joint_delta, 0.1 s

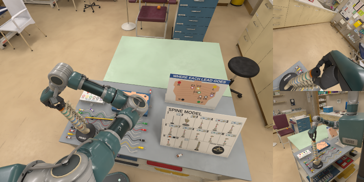R joints 54 35 -48 118 81 -83 -15, 426 12 394, 0 1 -100, 9 100 1, 13, tips 15 27 124, 17 65 126, 7 44 70, -10 41 62, -22 40 56. Torso joints 897. Base. Camera 20 -324 969, 57 -8 -82, -20 -98 -5

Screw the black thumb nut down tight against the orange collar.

R500500500502500499502487t502499500i498501500m500500499r500500499l500500500 B500500500
